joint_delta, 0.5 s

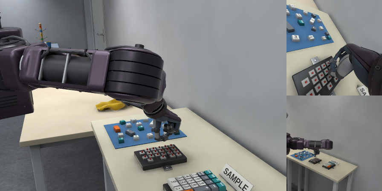R joints 96 66 -118 126 42 -49 67, 449 -198 46, 0 1 -100, 97 24 0, 6, tips 14 25 90, 15 52 91, 6 37 53, -8 35 47, -18 35 43. Torso joints 670. Base. Camera -20 -859 428, 50 82 -29, 85 -53 -4

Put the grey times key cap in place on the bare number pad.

R443497547529431295768494t501506497i501494497m500500501r500500500l500500500
